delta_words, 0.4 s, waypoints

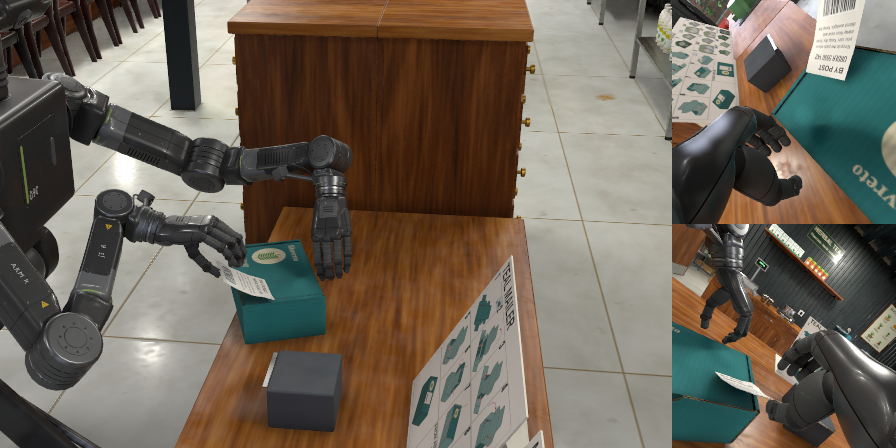R -202 765 1446, 57 82 -5, 81 -58 -6, 40, tips 15 19 124, 21 74 126, 4 75 125, -12 75 121, -28 77 109. L -22 833 1554, 8 100 0, 8 0 100, 39, tips 15 -20 124, 21 -74 125, 4 -74 126, -12 -75 122, -27 -77 109. Base. Camera 929, 0 43 90, 100 0 0

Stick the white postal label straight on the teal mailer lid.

R right 0 open 1t500500500i500500500m500500500r500500500l500500500 L left 22 up 13 away 3 tipaway 0t499500500i500500500r500499500l500500500 B500500500
